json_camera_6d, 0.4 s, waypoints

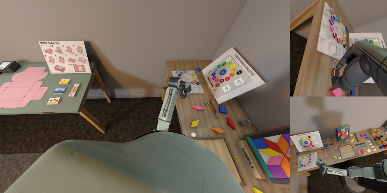R 320 -11 827, 41 70 59, 50 -71 50, 13, tips 20 33 148, 20 77 150, 8 54 77, -13 51 68. Base. Camera 765, 0 -57 -82
{"arm": {"position": [0.320, -0.011, 0.827], "rotation": [-0.766, -0.092, 0.637, 0.499, -0.709, 0.498], "gripper": 0.013, "thumb": [0.020, 0.033, 0.148], "index": [0.020, 0.077, 0.150], "middle": [0.008, 0.054, 0.077], "ring": [-0.013, 0.051, 0.068]}, "base": [0.000, 0.000, 0.000]}

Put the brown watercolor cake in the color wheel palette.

{"arm": {"position": [0.328, -0.069, 0.877], "rotation": [-0.873, 0.160, 0.462, 0.148, -0.814, 0.562], "gripper": 0.000, "thumb": [0.022, 0.049, 0.144], "index": [0.023, 0.062, 0.146], "middle": [0.008, 0.054, 0.076], "ring": [-0.013, 0.052, 0.068]}, "base": [0.000, 0.000, 0.000]}
